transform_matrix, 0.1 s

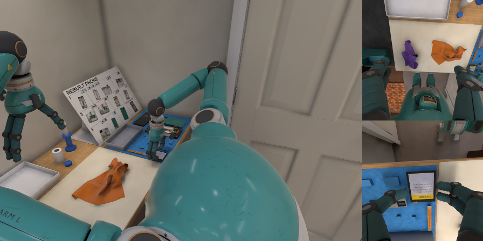R 325 -342 18, 0 0 -100, 0 100 0, 51, tips 0 -35 131, 12 33 133, -12 34 132. L 480 45 313, 0 0 -100, 0 -100 0, 126, tips 0 75 145, 12 -74 147, -12 -74 147. Base. Camera -37 379 664, 29 -81 -50, -94 -34 2
right matrix: -1.000 -0.002 0.003 0.325 -0.002 1.000 0.001 -0.342 -0.003 0.001 -1.000 0.018; gripper: 0.051; thumb: 0.000 -0.035 0.131; index: 0.012 0.033 0.133; middle: -0.012 0.034 0.132
left matrix: 1.000 0.001 0.001 0.480 0.001 -1.000 -0.001 0.045 0.001 0.001 -1.000 0.313; gripper: 0.126; thumb: 0.000 0.075 0.145; index: 0.012 -0.074 0.147; middle: -0.012 -0.074 0.147
base: 0.000 0.000 0.000

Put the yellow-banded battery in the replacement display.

right matrix: -1.000 -0.002 0.002 0.325 -0.002 1.000 0.001 -0.342 -0.002 0.001 -1.000 0.013; gripper: 0.052; thumb: 0.000 -0.035 0.132; index: 0.012 0.034 0.133
